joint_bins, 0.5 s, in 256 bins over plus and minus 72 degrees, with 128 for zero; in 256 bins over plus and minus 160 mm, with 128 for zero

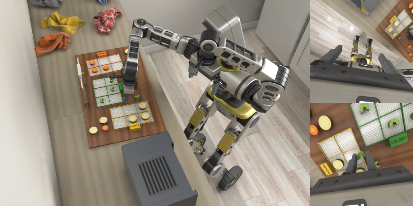R joints 114 62 -111 111 89 -85 -98, 440 -302 72, 17 -11 -98, -56 -83 -1, 26. L joints 159 15 -114 66 -28 115 -129, 330 88 430, 0 0 -100, 0 -100 0, 110. Torso joints 337. Base. Camera 997 606 1330, -40 -48 -78, -77 64 0

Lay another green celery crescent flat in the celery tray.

127 136 124 112 125 132 107 52 128 128 128 127 128 128 128 255 127 128 128 128
